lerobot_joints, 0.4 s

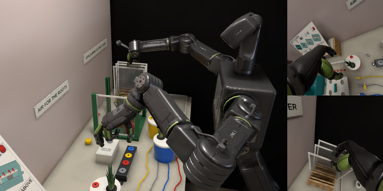R joints 108 50 -121 61 55 -76 117, 614 -583 274, 34 -22 -92, -7 -98 21, 21, tips 15 29 124, 23 65 125, 6 65 125, -10 40 66, -21 39 59. L joints 113 70 -91 124 -107 92 -108, 435 305 329, -1 0 -100, -94 -34 1, 73, tips 15 -3 124, 24 -91 125, 6 -91 125, -10 -40 66, -22 -40 59. Torso joints 472. Base. Camera 222 964 835, 16 -88 -44, -98 -19 2
{"right_j1.pos": 108.2, "right_j2.pos": 50.3, "right_j3.pos": -121.4, "right_j4.pos": 61.4, "right_j5.pos": 54.9, "right_j6.pos": -76.4, "right_j7.pos": 116.9, "right_grip.pos": 21, "right_thumb_x.pos": 15.1, "right_thumb_y.pos": 29.5, "right_thumb_z.pos": 123.6, "right_index_x.pos": 23.4, "right_index_y.pos": 64.7, "right_index_z.pos": 125.1, "right_middle_x.pos": 5.9, "right_middle_y.pos": 65.3, "right_middle_z.pos": 125.0, "right_ring_x.pos": -9.6, "right_ring_y.pos": 40.3, "right_ring_z.pos": 65.6, "right_little_x.pos": -21.0, "right_little_y.pos": 39.3, "right_little_z.pos": 59.3, "left_j1.pos": 112.8, "left_j2.pos": 69.9, "left_j3.pos": -91.3, "left_j4.pos": 124.4, "left_j5.pos": -107.3, "left_j6.pos": 92.0, "left_j7.pos": -108.4, "left_grip.pos": 76, "left_thumb_x.pos": 15.1, "left_thumb_y.pos": -3.1, "left_thumb_z.pos": 124.2, "left_index_x.pos": 23.7, "left_index_y.pos": -90.6, "left_index_z.pos": 125.3, "left_middle_x.pos": 6.1, "left_middle_y.pos": -90.7, "left_middle_z.pos": 125.3, "left_ring_x.pos": -10.0, "left_ring_y.pos": -40.2, "left_ring_z.pos": 66.3, "left_little_x.pos": -21.7, "left_little_y.pos": -39.6, "left_little_z.pos": 59.1, "t1.pos": 472.1, "forward.pos": 0.0, "left.pos": 0.0, "turn_left.pos": 0.0}

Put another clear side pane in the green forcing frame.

{"right_j1.pos": 104.8, "right_j2.pos": 49.7, "right_j3.pos": -123.2, "right_j4.pos": 61.4, "right_j5.pos": 54.9, "right_j6.pos": -73.3, "right_j7.pos": 121.3, "right_grip.pos": 5, "right_thumb_x.pos": 16.7, "right_thumb_y.pos": 44.8, "right_thumb_z.pos": 119.3, "right_index_x.pos": 22.2, "right_index_y.pos": 57.2, "right_index_z.pos": 123.1, "right_middle_x.pos": 5.9, "right_middle_y.pos": 57.4, "right_middle_z.pos": 121.8, "right_ring_x.pos": -10.1, "right_ring_y.pos": 40.1, "right_ring_z.pos": 64.1, "right_little_x.pos": -21.3, "right_little_y.pos": 39.9, "right_little_z.pos": 57.9, "left_j1.pos": 112.8, "left_j2.pos": 69.9, "left_j3.pos": -91.3, "left_j4.pos": 124.4, "left_j5.pos": -107.3, "left_j6.pos": 92.0, "left_j7.pos": -108.5, "left_grip.pos": 76, "left_thumb_x.pos": 15.2, "left_thumb_y.pos": -3.2, "left_thumb_z.pos": 124.2, "left_index_x.pos": 23.6, "left_index_y.pos": -90.7, "left_index_z.pos": 125.3, "left_middle_x.pos": 6.1, "left_middle_y.pos": -90.8, "left_middle_z.pos": 125.3, "left_ring_x.pos": -10.0, "left_ring_y.pos": -40.2, "left_ring_z.pos": 65.6, "left_little_x.pos": -21.6, "left_little_y.pos": -39.7, "left_little_z.pos": 58.9, "t1.pos": 471.9, "forward.pos": 0.0, "left.pos": 0.0, "turn_left.pos": 0.0}
